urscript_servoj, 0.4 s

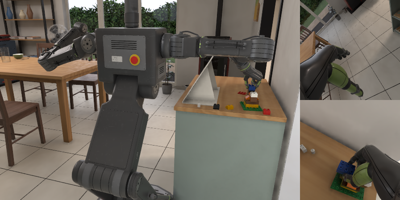R joints 88 96 -101 117 41 -73 120, 395 -541 916, 34 5 -94, 16 -99 1, 13, tips 16 27 124, 15 67 125, 6 45 63, -10 43 56, -22 42 51. L joints -4 69 34 118 72 -90 16, 386 445 1028, 0 0 -100, -100 0 0, 96, tips 15 12 123, 21 -106 124, 4 -106 125, -13 -107 122, -28 -104 102. Torso joints 400. Base. Camera -1017 -465 1265, 89 33 -31, 35 -94 0
servoj([1.5285, 1.6781, -1.7617, 2.0419, 0.7169, -1.2766, 2.0971]) # right
rq_move(219) # right
set_thumb([0.016, 0.027, 0.124]) # right
set_index([0.015, 0.067, 0.125]) # right
set_middle([0.006, 0.045, 0.063]) # right
set_ring([-0.010, 0.043, 0.056]) # right
set_little([-0.022, 0.042, 0.051]) # right
servoj([-0.0613, 1.2049, 0.5910, 2.0656, 1.2591, -1.5739, 0.2717]) # left
rq_move(0) # left
set_thumb([0.015, 0.012, 0.123]) # left
set_index([0.021, -0.106, 0.124]) # left
set_middle([0.004, -0.106, 0.125]) # left
set_ring([-0.013, -0.107, 0.122]) # left
set_little([-0.028, -0.104, 0.102]) # left
set_torso([0.400])
set_base([0.000, 0.000, 0.0000])

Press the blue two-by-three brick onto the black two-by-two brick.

servoj([1.5050, 1.6663, -1.7880, 2.0284, 0.7017, -1.2508, 2.1234]) # right
rq_move(255) # right
set_thumb([0.019, 0.065, 0.107]) # right
set_index([0.022, 0.027, 0.106]) # right
set_middle([0.006, 0.045, 0.062]) # right
servoj([-0.0570, 1.2126, 0.5821, 2.0663, 1.2610, -1.5704, 0.2790]) # left
set_base([0.000, 0.000, 0.0003])
